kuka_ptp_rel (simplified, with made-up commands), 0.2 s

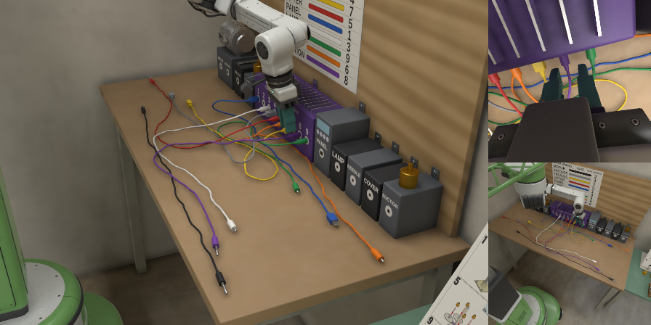R joints -40 71 106 111 -56 -79 -73, 715 -124 932, 19 -1 -98, -6 -100 0, 24. Torso joints 552. Base. Camera 121 -1336 1553, 32 82 -48, 93 -37 -2

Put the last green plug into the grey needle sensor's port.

PTP_REL {A1 1.22, A2 1.35, A3 0.28, A4 1.59, A5 -1.63, A6 1.04, A7 5.42}
